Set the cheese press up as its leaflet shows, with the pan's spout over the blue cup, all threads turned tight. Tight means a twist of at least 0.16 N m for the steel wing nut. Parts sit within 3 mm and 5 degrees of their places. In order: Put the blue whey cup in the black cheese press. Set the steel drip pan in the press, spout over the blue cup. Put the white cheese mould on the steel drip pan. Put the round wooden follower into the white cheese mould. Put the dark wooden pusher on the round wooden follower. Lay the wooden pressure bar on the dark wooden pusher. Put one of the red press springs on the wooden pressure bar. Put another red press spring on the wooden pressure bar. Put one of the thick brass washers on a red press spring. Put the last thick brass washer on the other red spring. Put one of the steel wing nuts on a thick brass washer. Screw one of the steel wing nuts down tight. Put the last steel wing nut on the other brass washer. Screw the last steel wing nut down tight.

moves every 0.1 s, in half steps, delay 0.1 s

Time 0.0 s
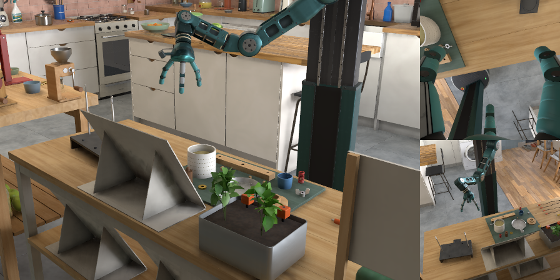C521 R472614705492600499491500600148t500416653i573542653m427542653e538577721

hold
R509504489500500504500t500506500i495497500m505497500
R521510474497500512500t500512500i490494500m510494500
R541516454496500520500t500511500i490494500m510494500
R561518436493496527500t500509500i491495500m509495500
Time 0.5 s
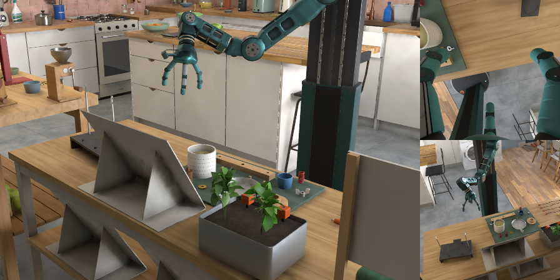C521 R476616700485599498491501600131t500426653i564537653m436537653e544585718

R579520426490494531500t500506500i491495500m509495500
R587520425489492531500t500505500i491495500m509495500
R590518432487490529500t500505500i491495500m509495500
R592516436487488527500t500507500i491495500m509495500
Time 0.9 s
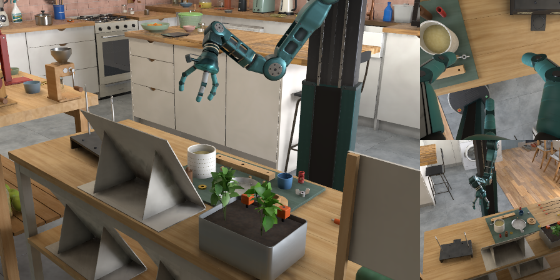C521 R493619685463592489485506599110t500433653i554531653m446531653e567602714

R593514440488486521500t500508500i490494500m509495500
R595514440486486517500t500508500i490494500m510494500
R597512442487484513500t500508500i490494500m510494500
R599512447489482509500t500508500i490494500m510494500
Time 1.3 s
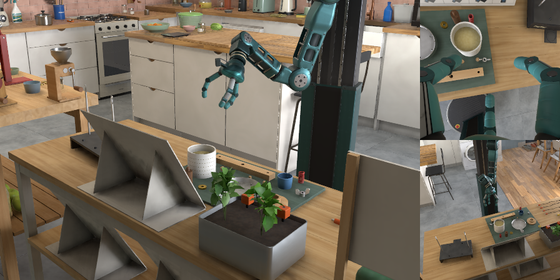C521 R512622672453585476474512596087t500443653i542524653m457525653e590610714

R598510451492480503500t500508500i496497500m504497500
R600508453494480499500t500508500i495497500m505497500
R600508453494478497500t500511500
R602508455496476496500t500504499i493496498m507496498
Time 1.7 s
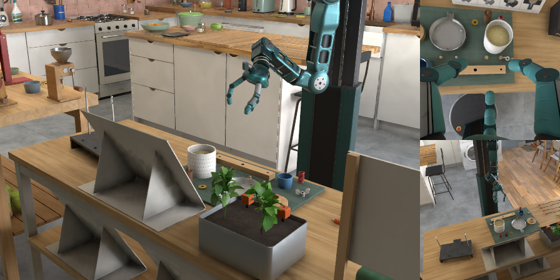C521 R534624661456583466460516590070t500454653i536521653m464521653e605612717

R601508459499474494500t500513497i481489494m519489494
R603506461499472492500t500503500i501500500m499500500
R605506463501470492500
R604506465503468492500
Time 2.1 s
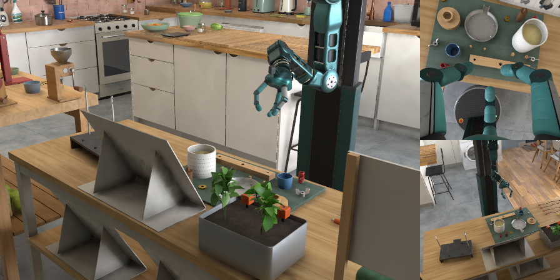C521 R556625652467585458444518581056t500461652i530517652m469518652e614612721

R604506465505466491500
R604506467507466491500m499501500
R606506470507466491500
R606506472509464493500
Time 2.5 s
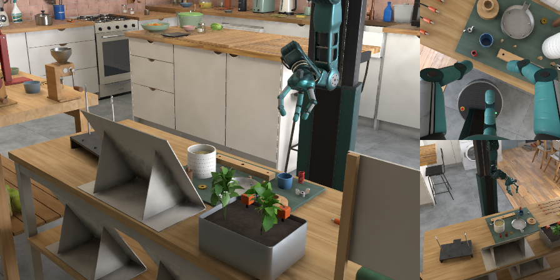C521 R578626645482588456427518566064t500459653i535520653m465520652e614611725

R608506474509462493500
R608506474509462493500
R607508476509462495500
R609508478508464497500
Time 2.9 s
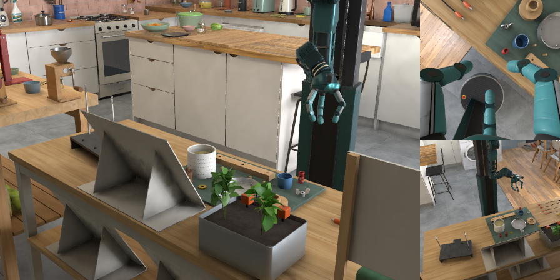C521 R601628640496591459413517546064t500459653i535520653m465520652e610612724

R611508480508464497500
R609508480508464497500
R611510482506466497500
R610510484506468497500
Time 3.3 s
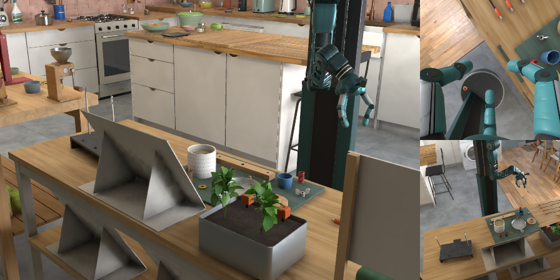C521 R625630637506594465404515524064t500459653i535520653m465520652e607612718

R612510486506468499500
R610512488504470498500
R612514490504472498500
R612514492504474498500
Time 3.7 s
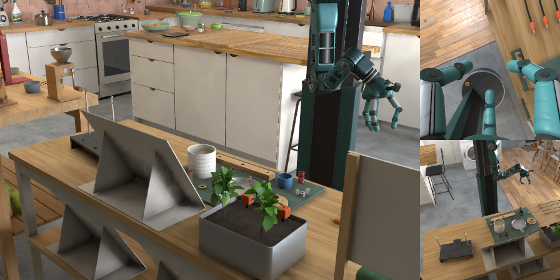C521 R648633635513595471401515503064t500459653i535520653m465520652e609612708

R612514492504474500500
R611518494502476500500
R613520497502478498500
R611522500502478498500
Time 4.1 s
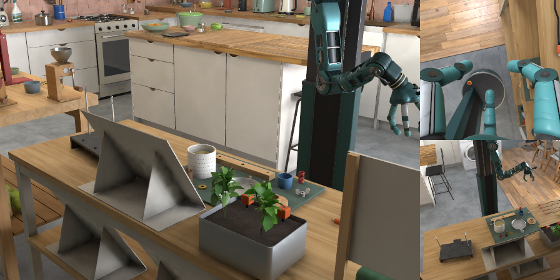C521 R672636634517596476402514486064t500459653i535520653m465520652e616610699

R610524502502480498500
R610526504500482498500
R606528508500482498500
R600530509500482498500
